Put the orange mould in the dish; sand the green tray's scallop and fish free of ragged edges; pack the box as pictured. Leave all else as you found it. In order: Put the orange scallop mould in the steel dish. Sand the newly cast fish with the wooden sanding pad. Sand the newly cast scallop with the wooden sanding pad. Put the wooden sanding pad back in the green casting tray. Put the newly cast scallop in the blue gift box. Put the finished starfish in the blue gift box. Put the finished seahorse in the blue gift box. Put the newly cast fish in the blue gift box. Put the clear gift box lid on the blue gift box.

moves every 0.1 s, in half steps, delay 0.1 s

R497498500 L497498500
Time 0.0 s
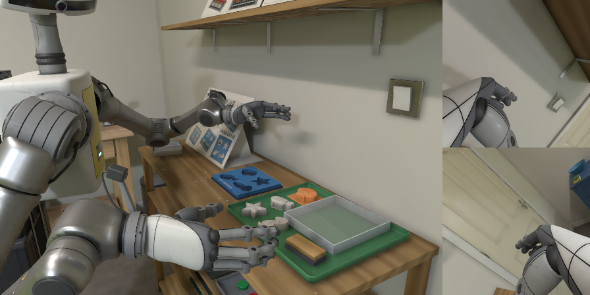C518 R506567363576513564564506423104t509490633i525612635m507613635r489613631e383613349 L538558497551516416415520452104t509510633i525388635m507387635r489387631e430589580

Li499500500m500502500
Li497500500m499521498r499511501
Li494500500m498547484r499545493
Li493500500m500559458r500564468
Lm501543453r501555443
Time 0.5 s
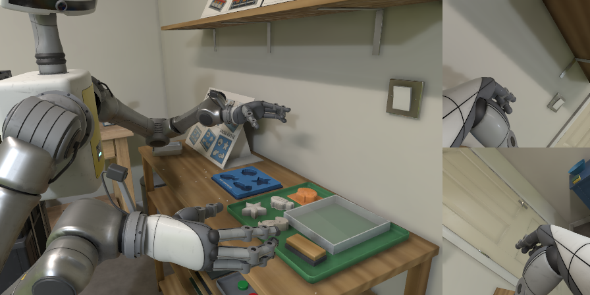C518 R506567363576513564564506423104t509490633i525612635m507613635r489613631e383613349 L538558497551516416415520452083t509510633i519388635m505434619r487430624e430589580

Li497500500m502519465r502527449
hold
Lm500501493
Lm500500495r500499497
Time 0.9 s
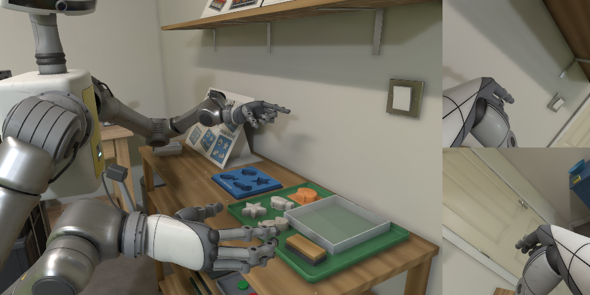C518 R506567363576513564564506423104t509490633i525612635m507613635r489613631e383613349 L538558497551516416415520452074t509510633i516388634m507453584r489457573e430589580

Ri499500500m500498500
Ri497500500m499479498r500489501
Ri494500500m498453484r499455493
Ri493500499m500441458r499436468
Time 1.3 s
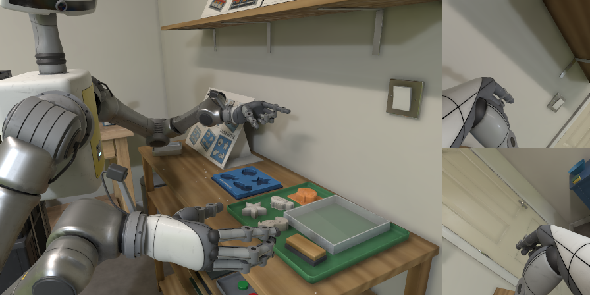C518 R506567363576513564564506423095t509490633i522612635m505590632r488598632e383613349 L538558497551516416415520452074t509510633i516388634m506453580r489456572e430589580

Rm501457453r500445443
Rm502481465r501474448
Rm501496486r501494475
Rm500498493r501499493
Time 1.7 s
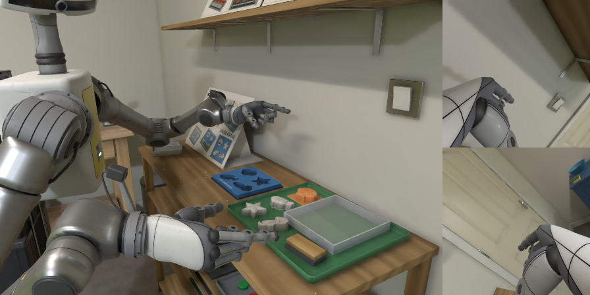C518 R506567363576513564564506423074t509490633i517612634m507547585r489543574e383613349 L538558497551516416415520452074t509510633i516388634m506453580r489456572e430589580

Rm500500495r501500497
R499496501 L499496501
R499486501r500501498e503488500 L499486501e500486500
R497470500e501472501 L497470500e500472500
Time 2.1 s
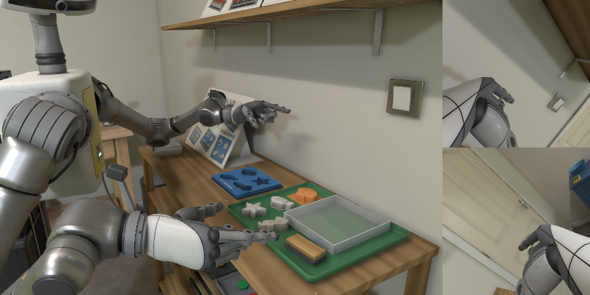C518 R506566364576513564564506423074t509490633i517612634m507547580r490543572e383613348 L538557497551516416415520452074t509510633i516388634m506453580r489456572e430588580

R497462500e500462503 L497460500e500462500
R497466500e500466503 L497466500e500466500
R497480500e500480500 L497480500
hold
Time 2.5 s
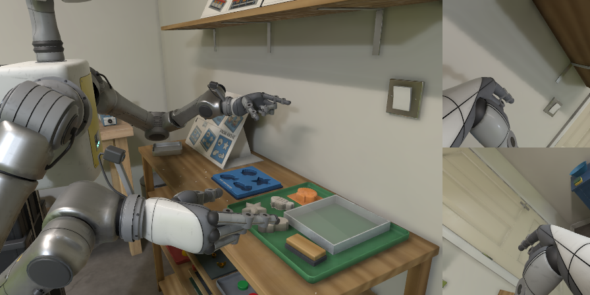C518 R506560363576513564564506423074t509490633i517612634m507547580r489543572e383606349 L538550497551516416415520452074t509510633i516388634m506453580r489456572e430581580

hold
hold
hold
hold
L504520499505500506500t501497501i500505501
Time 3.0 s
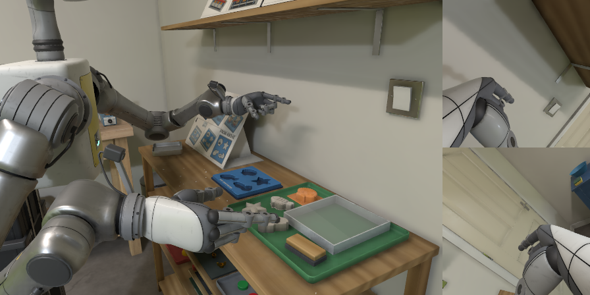C518 R506560363576513564564506423074t509490633i517612634m507547580r489543572e383606349 L538550497551516416415520452074t509510633i516388634m506453580r489456572e430582580

L513546496511500512500t501494501i500508501
L524568494519498518500t502491501i500511501
L530584492523498522500t502489500i500510500
L532594490526498525500t502490500i500505500
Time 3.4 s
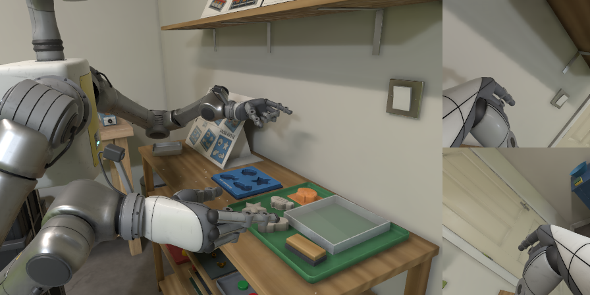C518 R506560363576513564564506423074t509490633i517612634m507547580r489543572e383606349 L542562496550529418413516453061t510502634i517398636m506453580r489456572e433579580

L532596490527498527500t501497500i500505500
L533596489527498527500t501498500
L533594489527498527500t500496500i500505500
L532592490526496525500t501481500i501517500m500500498r500500497
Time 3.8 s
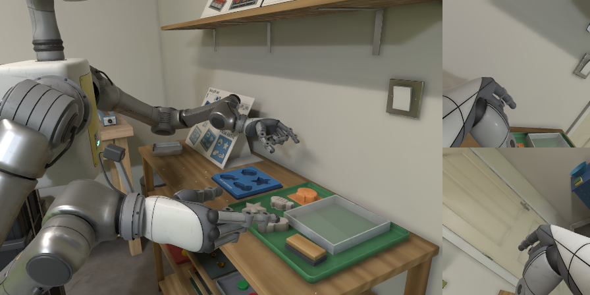C518 R506560363576513564564506423074t509490633i517612634m507547580r489543572e383606349 L549584494543552426411508454052t511496634i517404635m506453580r489456572e442575576

L529584490524496524500t500499500i500499500m500501500r500501500
L523566493517498519500m500500501
L514544495512500513500
L504522499507500507500
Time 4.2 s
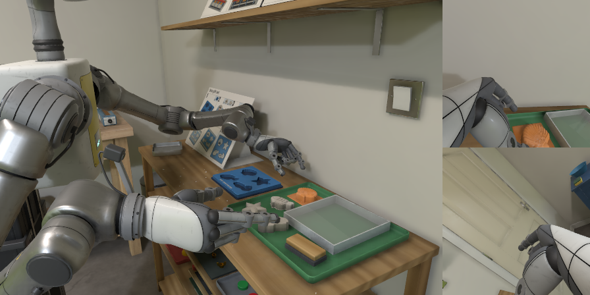C518 R506560363576513564564506423074t509490633i517612634m507547580r489543572e383606349 L555601492534568436411501454047t512492634i517405636m506453580r489457571e450574571

hold
hold
L499496501
hold
hold
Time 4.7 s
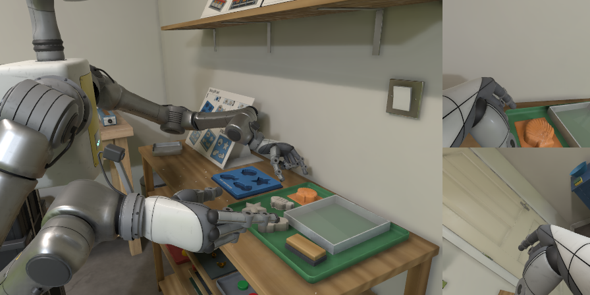C518 R506560363576513564564506423074t509490633i517612634m507547580r489543572e383606349 L555603492533570437411500454050t511494634i517404635m506453581r489457571e450574570

hold
L497496503
hold
hold
hold
hold
hold
hold
hold
L497498500
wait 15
L511502476504500502500
